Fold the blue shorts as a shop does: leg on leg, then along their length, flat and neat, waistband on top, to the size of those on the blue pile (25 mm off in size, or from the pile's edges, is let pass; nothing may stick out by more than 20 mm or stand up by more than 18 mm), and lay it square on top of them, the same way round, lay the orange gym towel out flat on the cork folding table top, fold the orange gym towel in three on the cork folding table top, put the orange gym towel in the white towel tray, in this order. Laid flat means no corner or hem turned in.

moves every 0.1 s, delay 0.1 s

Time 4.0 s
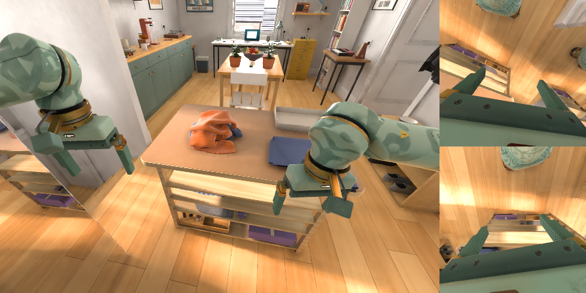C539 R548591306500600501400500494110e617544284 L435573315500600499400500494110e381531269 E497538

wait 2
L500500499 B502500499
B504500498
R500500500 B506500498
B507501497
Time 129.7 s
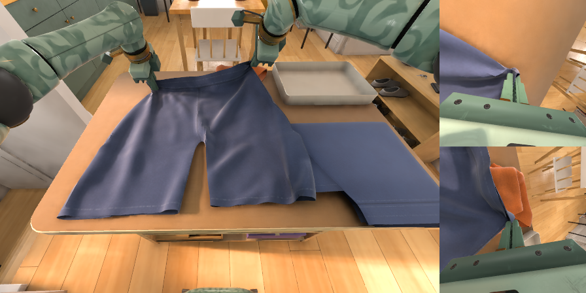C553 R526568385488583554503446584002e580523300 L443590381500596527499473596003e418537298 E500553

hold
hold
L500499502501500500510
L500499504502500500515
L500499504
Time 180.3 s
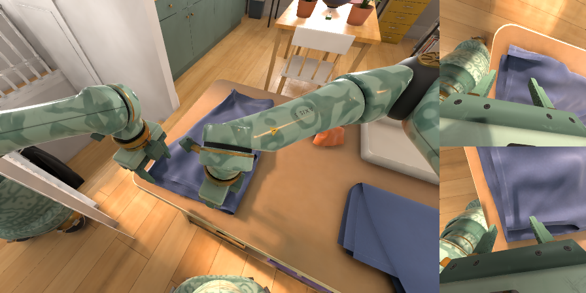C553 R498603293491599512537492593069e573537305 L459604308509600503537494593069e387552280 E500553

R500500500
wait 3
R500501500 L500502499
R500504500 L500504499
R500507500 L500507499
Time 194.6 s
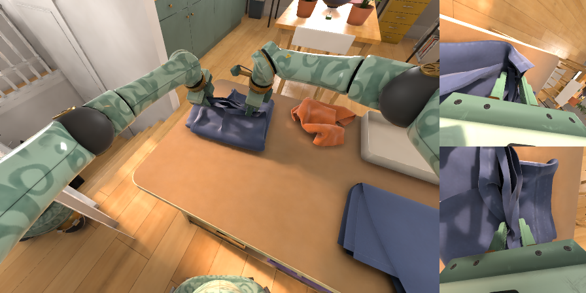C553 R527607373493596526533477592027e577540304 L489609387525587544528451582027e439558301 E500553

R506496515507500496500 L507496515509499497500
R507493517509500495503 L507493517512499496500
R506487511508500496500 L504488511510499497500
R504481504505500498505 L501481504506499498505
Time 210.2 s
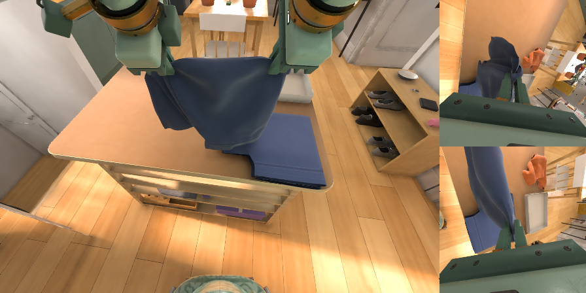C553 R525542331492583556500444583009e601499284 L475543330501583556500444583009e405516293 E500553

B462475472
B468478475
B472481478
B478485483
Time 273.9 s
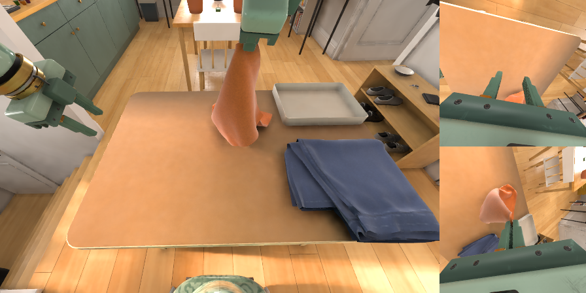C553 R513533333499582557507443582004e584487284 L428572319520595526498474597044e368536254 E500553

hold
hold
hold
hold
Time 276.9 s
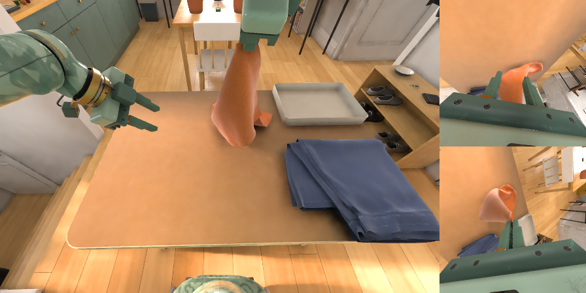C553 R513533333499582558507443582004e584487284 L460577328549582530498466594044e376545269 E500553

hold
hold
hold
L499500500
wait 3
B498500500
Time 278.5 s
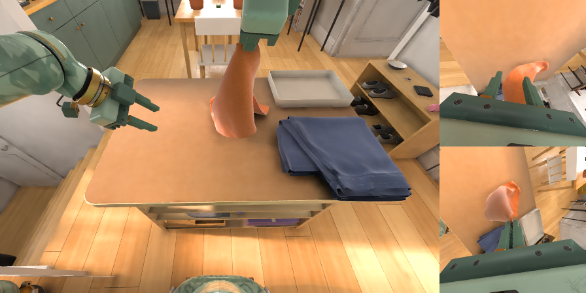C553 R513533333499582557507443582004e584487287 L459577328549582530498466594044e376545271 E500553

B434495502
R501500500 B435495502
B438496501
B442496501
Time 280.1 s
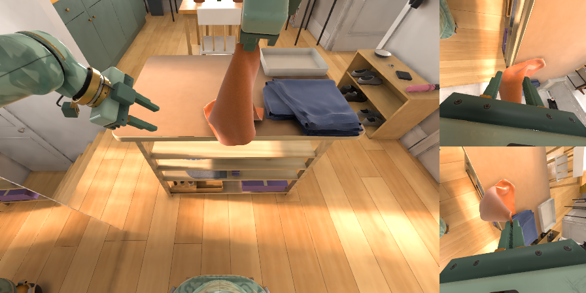C553 R513533333499582558507443582004e584487284 L459577329549582530498466594044e376545268 E500553

hold
hold
hold
hold
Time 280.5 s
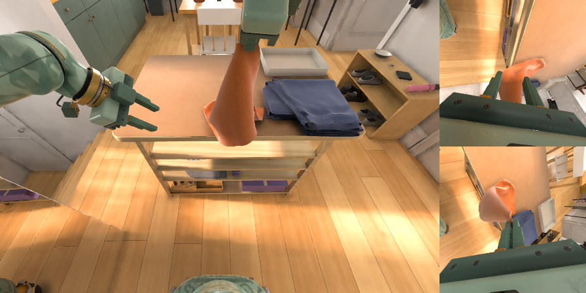C553 R513533333499582558507443582004e584487284 L459577328549582530498466594044e376545268 E500553

hold
hold
hold
hold
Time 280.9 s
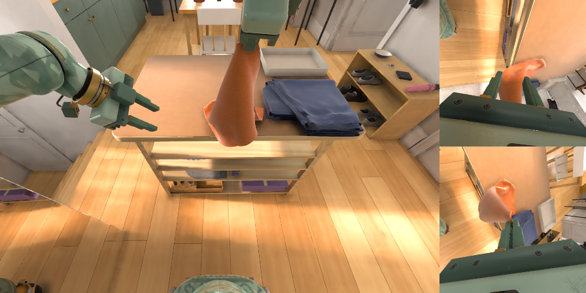C553 R513533333499582558507443582004e584487284 L459577328549582530498466594044e376545268 E500553

hold
hold
hold
hold
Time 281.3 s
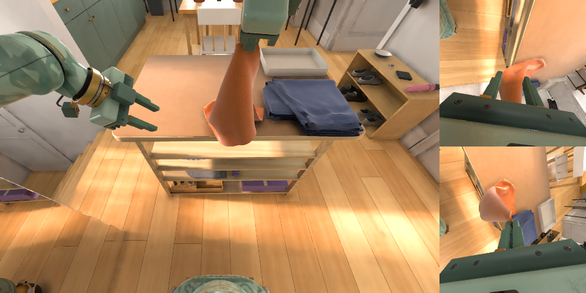C553 R513533333499582558507443582004e584487284 L459577328549582530498466594044e376545268 E500553

hold
hold
hold
hold
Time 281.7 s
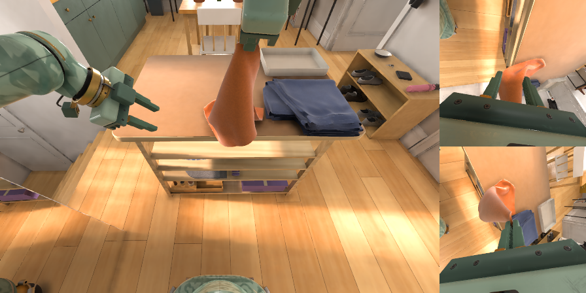C553 R513533333499582558507443582004e584487284 L459577328549582530498466594044e376545268 E500553

hold
hold
hold
hold
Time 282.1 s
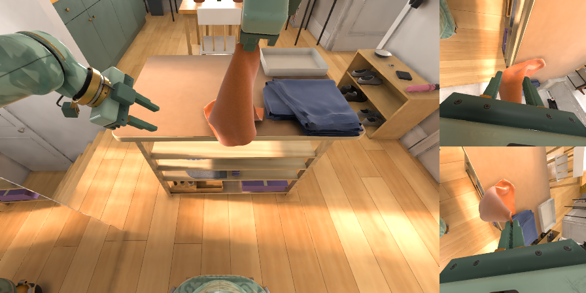C553 R513533333499582558507443582004e584487284 L459577328549582530498466594044e376545268 E500553

hold
hold
hold
hold
hold
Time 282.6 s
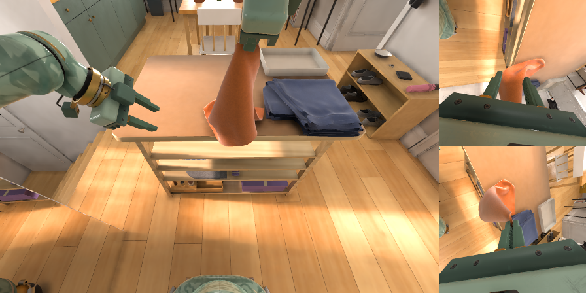C553 R513533333499582558507443582004e584487284 L459577328549582530498466594044e376545268 E500553

hold
hold
R500499499 L500499499
R500496499 L500496499
R500490498e500492497 L500490499e501494498
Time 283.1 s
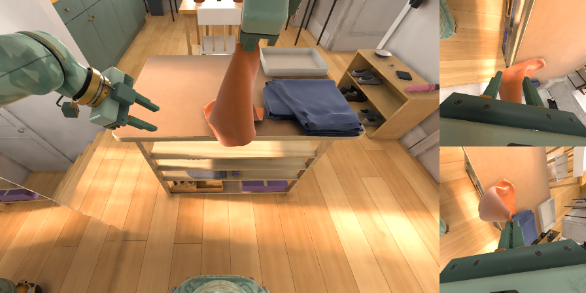C553 R513533333499582558507443582004e584487284 L459577328549582530498466594044e376545268 E500553

R500485498e499486495 L500485499e502489497
R500481497501500500500e499482494 L500481498501500500500e503485496
R500478498e499481494 L500478498e503483497
R500473499e498479493 L500474500e504480498
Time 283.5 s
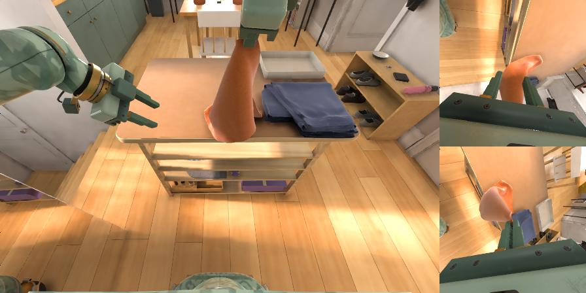C553 R513532336499581558507442581004e584488286 L459576331549581531498465594044e377547270 E500553

R500475499e498479493 L501475500e504480498
R500479499e499480494 L501478499e503480497
R500480500e499481495 L500480499e503481497
R500479500e499480495 L500480499e503481497
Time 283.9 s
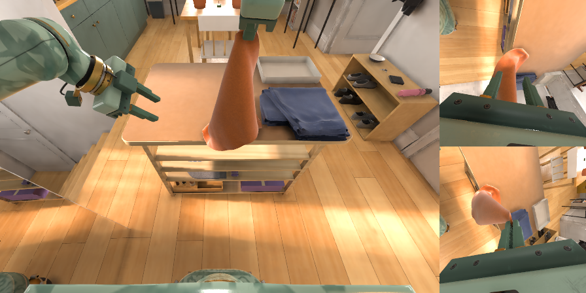C553 R513531339499581558507442581004e583488287 L459575335549581531498465594044e378547273 E500553

R500478499e499479494 L500479500e503480497
R501479499e499480495 L500480500e503480497
R501480499e499481496 L500480499e503480497
R500479500e499480496 L500478500e503480497
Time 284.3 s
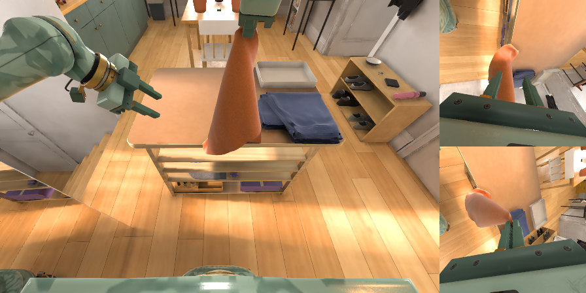C553 R513531343499581558507442581004e582489288 L459575339549581531498465594044e380548276 E500553

R500478500e498479495 L500477500e503479498
R500479500e499480496 L500479499e502480498
R500480499e499481496 L500480499e502481498
R500481500e499481496 L500481500e502482498
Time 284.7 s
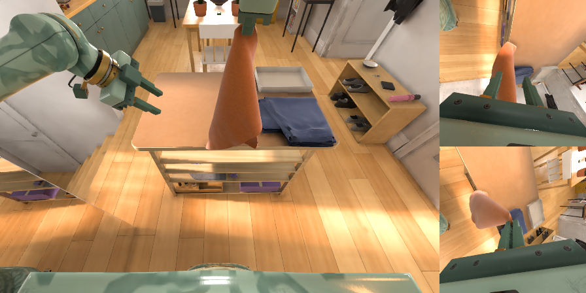C553 R513532347499581558507442581004e582489289 L459575342549581531498465594044e381549278 E500553

R500480500e499481497 L500481500e503482498
R500478499e499480497 L500479500e503480498
R500478499e499479497 L500478499e503479498
R500478500e498479497 L500478499e502479498
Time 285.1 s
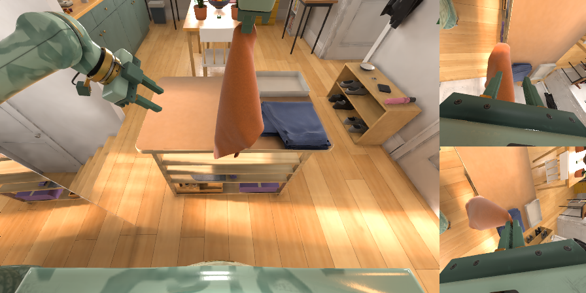C553 R513532349499581558507442581004e581490290 L459576345549581531498465594044e382549279 E500553

R500480500e499480497 L500480500e502480499
R500481500e499481497 L500481500e502481499
R500481500e499481498 L500481500e502482499
R501483500e499482499 L500483500499500500500e503483498
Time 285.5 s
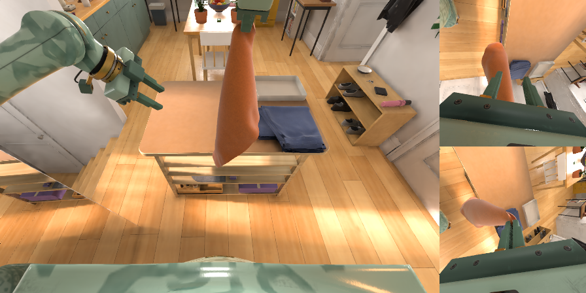C553 R513532352499581558507442581004e580490291 L459576347549581531498465594044e383549281 E500553

R501488500e500484500 L500488499e502486498
R500494500 L501494499
hold
hold
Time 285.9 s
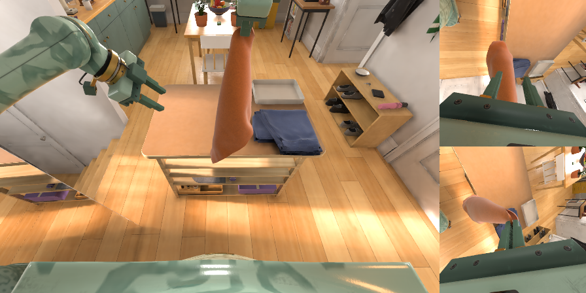C553 R513535353499581558507442581004e580490293 L459578349549582530498466594044e383550282 E500553

hold
hold
hold
hold
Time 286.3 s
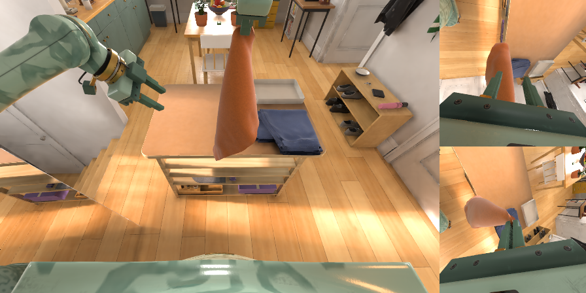C553 R513534353499581558507442581004e580490292 L459578349549582530498466594044e384550282 E500553

R501499500499500500500
hold
R500499499
hold
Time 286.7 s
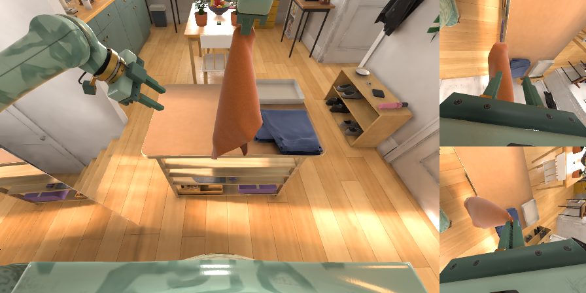C553 R513534353499582557507443582004e580490292 L459578348549582530498466594044e384550281 E500553

hold
hold
L500499500
hold
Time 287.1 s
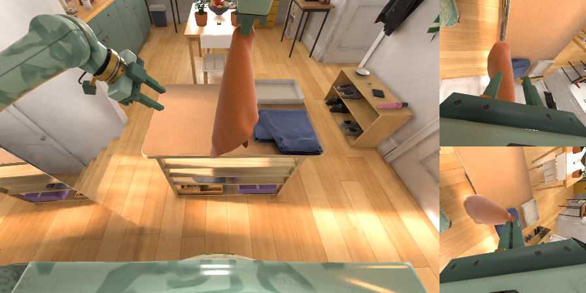C553 R513534353499582557507443582004e580490292 L459578349549582530498466594044e384550281 E500553

hold
hold
hold
hold
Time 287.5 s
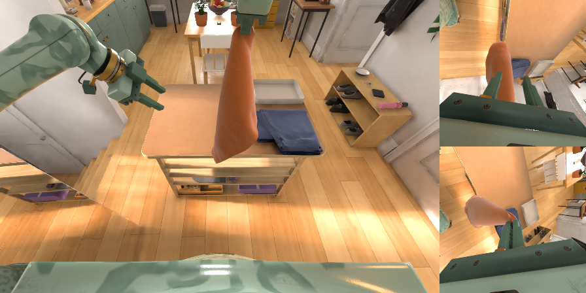C553 R513534353499582557507443582004e580490292 L459578349549582530498466594044e384550282 E500553

hold
hold
hold
hold
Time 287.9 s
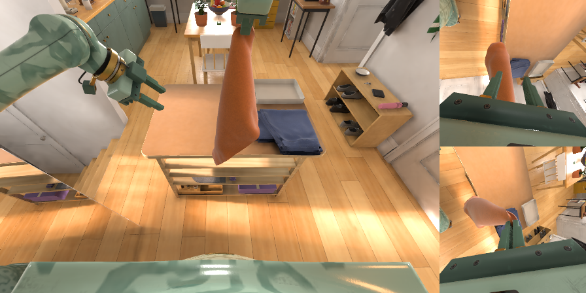C553 R513534353499582557507443582004e580490292 L459578349549582530498466594044e384550281 E500553

hold
hold
hold
hold
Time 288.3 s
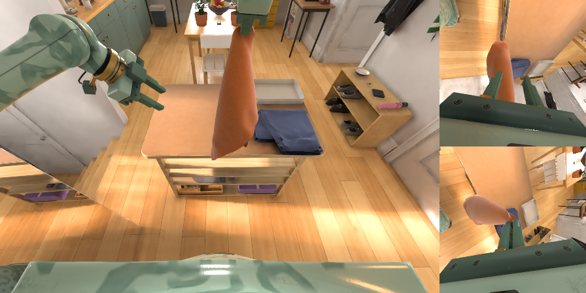C553 R513534353499582557507443582004e580490292 L459578349549582530498466594044e384550281 E500553

hold
hold
hold
hold
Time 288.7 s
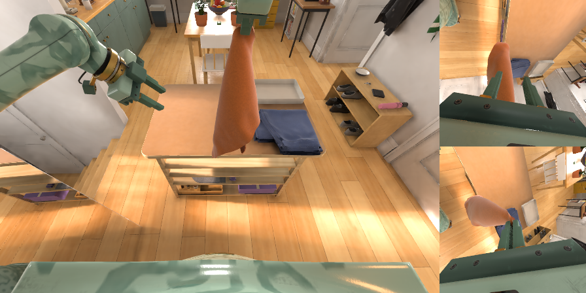C553 R513534353499582557507443582004e580490292 L459578349549582530498466594044e384550281 E500553

hold
hold
hold
hold
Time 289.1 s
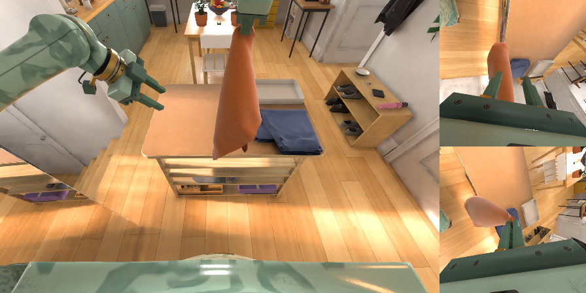C553 R513534353499582557507443582004e580490292 L459578349549582530498466594044e384550281 E500553

hold
hold
hold
hold
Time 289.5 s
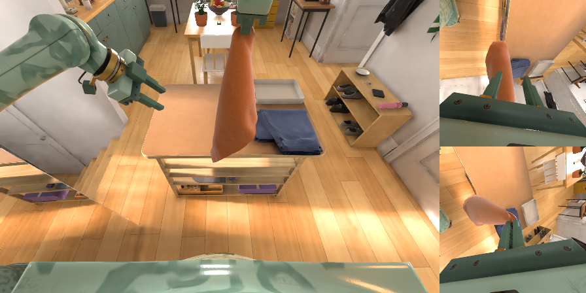C553 R513534353499582557507443582004e580490292 L459578349549582530498466594044e384550281 E500553

hold
hold
hold
hold
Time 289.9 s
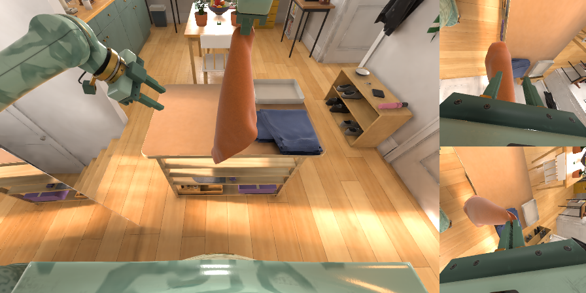C553 R513534353499582557507443582004e580490292 L459578349549582530498466594044e384550281 E500553

hold
hold
hold
hold
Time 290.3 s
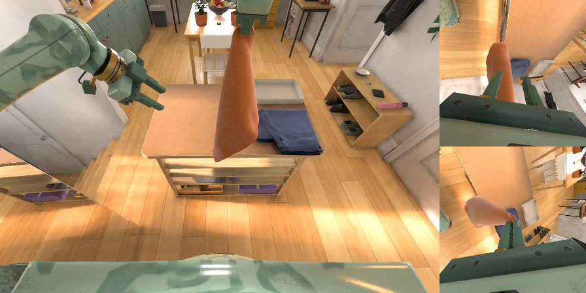C553 R513534353499582557507443582004e580490292 L459578349549582530498466594044e384550281 E500553

hold
hold
hold
hold
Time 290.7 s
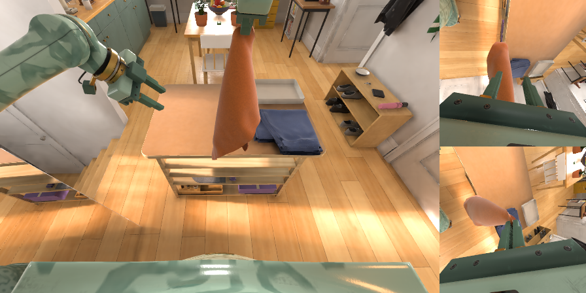C553 R513534353499582557507443582004e580490292 L459578349549582530498466594044e384550281 E500553

hold
hold
hold
hold
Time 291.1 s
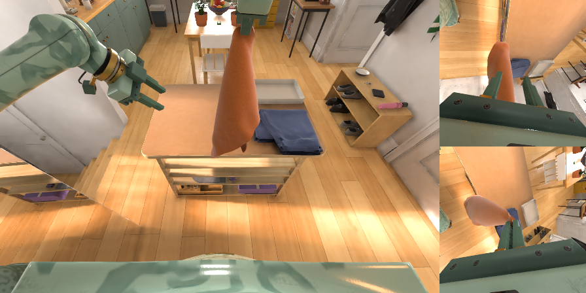C553 R513534353499582557507443582004e580490292 L459578349549582530498466594044e384550281 E500553

hold
hold
hold
hold
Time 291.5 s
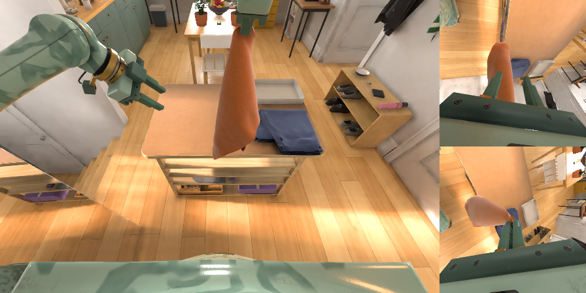C553 R513534353499582557507443582004e580490292 L459578349549582530498466594044e384550281 E500553

hold
hold
hold
hold
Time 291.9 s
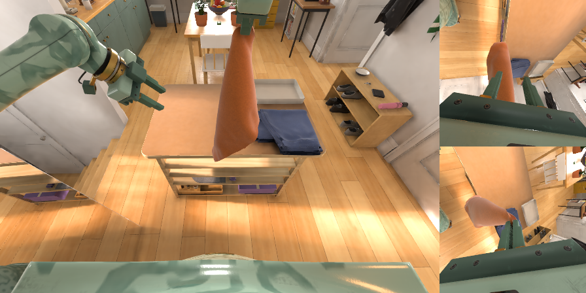C553 R513534353499582557507443582004e580490292 L459578349549582530498466594044e384550281 E500553

hold
hold
hold
hold
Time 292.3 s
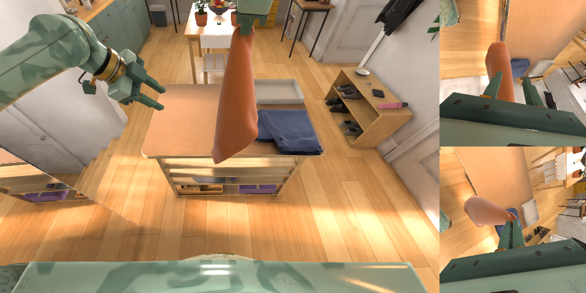C553 R513534353499582557507443582004e580490292 L459578349549582530498466594044e384550281 E500553

hold
hold
hold
hold
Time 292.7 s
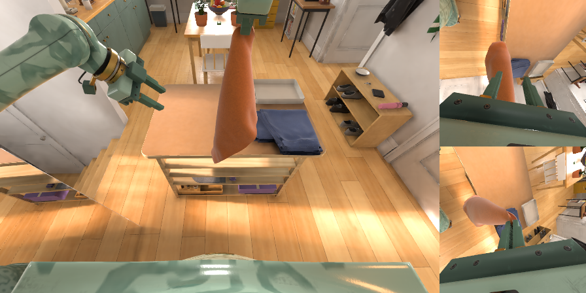C553 R513534353499582557507443582004e580490292 L459578349549582530498466594044e384550281 E500553

R501500499500503502500 L500500499
R501502499500506504500 L500501499
R501504499499510506500 L500502499500501499500
R501505498498513508500 L500503499
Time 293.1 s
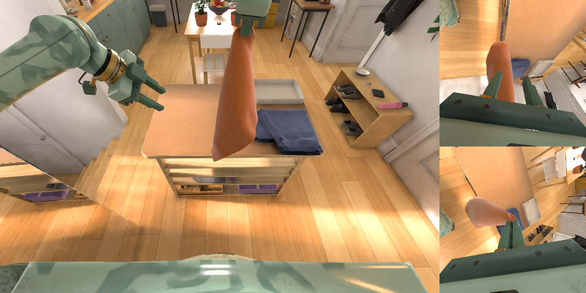C553 R513535353499582557515444581004e580490293 L459578348549582530498466594044e383550281 E500553

R501506498498515509500 L499503499501501498500
R502506498498516509500 L499503498
R502506497498516510500 L500504498500501498500
R501506497499516510500 L501504498
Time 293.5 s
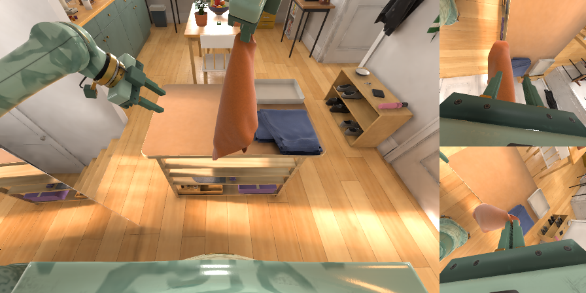C553 R514538353501584554540450577004e580492294 L459580348552580530499466594044e383551280 E500553

R501506498498516510500 L500504499500500499500
R501506498498516510500 L500504499500501499500
R502506498498516509500 L500504498500501498500
R502506498498516509500 L500504498500501498500
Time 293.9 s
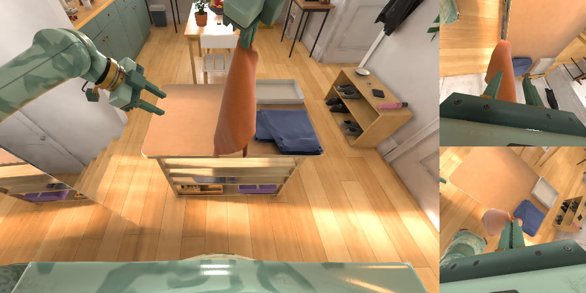C553 R514541352500586551565461565004e581494295 L459582348554579529499466594044e382553279 E500553

R502506498498516510500 L500504498
R502506498498516510500 L500505499500501498500
R502506498498516510500 L500505499
R501507497498517509500 L500504499
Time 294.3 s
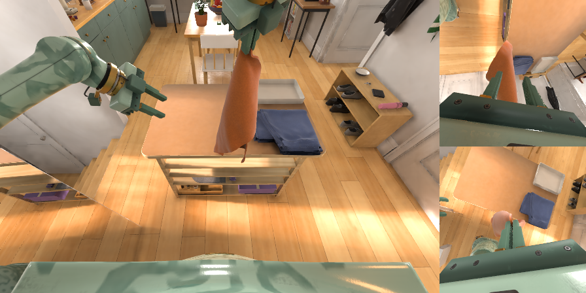C553 R515543351500588548584474548004e582497297 L459584347556578528500466594044e382554278 E500553

R502506497498517508500 L500504498500501498500
R502506498498517508500 L501505498
R502506498498517508500 L500505499
R503506498498517507500 L501506499500500499500
